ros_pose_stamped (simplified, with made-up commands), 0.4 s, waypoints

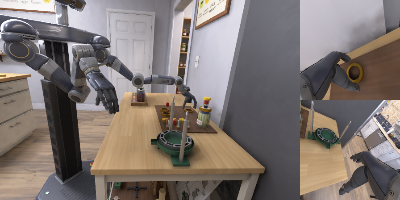R 475 -77 209, 0 0 -100, 100 0 0, 96, tips 15 -12 123, 21 106 124, 4 106 125, -13 107 122, -28 104 102. L 596 639 47, 0 0 -100, -63 -78 0, 88, tips 15 5 125, 23 -99 125, 6 -98 125, -10 -40 66, -21 -39 60. Base. Camera 927 -436 406, -53 80 -28, 82 56 5
right_pose: {position: {x: 0.4746, y: -0.0770, z: 0.2089}, orientation: {x: -0.707, y: -0.707, z: 0.001, w: 0.000}}
right_gripper: {position: 0.0960}
right_thumb: {thumb_x: 0.0149, thumb_y: -0.0120, thumb_z: 0.1231}
right_index: {index_x: 0.0211, index_y: 0.1056, index_z: 0.1242}
right_middle: {middle_x: 0.0039, middle_y: 0.1063, middle_z: 0.1253}
right_ring: {ring_x: -0.0125, ring_y: 0.1067, ring_z: 0.1216}
right_little: {little_x: -0.0282, little_y: 0.1044, little_z: 0.1022}
left_pose: {position: {x: 0.5957, y: 0.6394, z: 0.0472}, orientation: {x: -0.944, y: 0.331, z: 0.000, w: 0.001}}
left_gripper: {position: 0.0881}
left_thumb: {thumb_x: 0.0151, thumb_y: 0.0046, thumb_z: 0.1247}
left_index: {index_x: 0.0233, index_y: -0.0985, index_z: 0.1254}
left_middle: {middle_x: 0.0060, middle_y: -0.0985, middle_z: 0.1254}
left_ring: {ring_x: -0.0098, ring_y: -0.0402, ring_z: 0.0658}
left_little: {little_x: -0.0214, little_y: -0.0388, little_z: 0.0595}
base: {forward: 0.0000, left: 0.0000, turn_left: 0.000}

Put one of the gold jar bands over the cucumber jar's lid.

right_pose: {position: {x: 0.4748, y: -0.0770, z: 0.2088}, orientation: {x: -0.707, y: -0.707, z: 0.002, w: 0.000}}
left_pose: {position: {x: 0.5952, y: 0.6409, z: 0.0349}, orientation: {x: -0.944, y: 0.331, z: 0.000, w: 0.002}}
left_gripper: {position: 0.0793}
left_thumb: {thumb_x: 0.0151, thumb_y: 0.0011, thumb_z: 0.1247}
left_index: {index_x: 0.0233, index_y: -0.0940, index_z: 0.1254}
left_middle: {middle_x: 0.0060, middle_y: -0.0940, middle_z: 0.1254}
left_ring: {ring_x: -0.0098, ring_y: -0.0402, ring_z: 0.0655}
left_little: {little_x: -0.0212, little_y: -0.0388, little_z: 0.0596}
base: {forward: -0.0001, left: -0.0001, turn_left: 0.000}
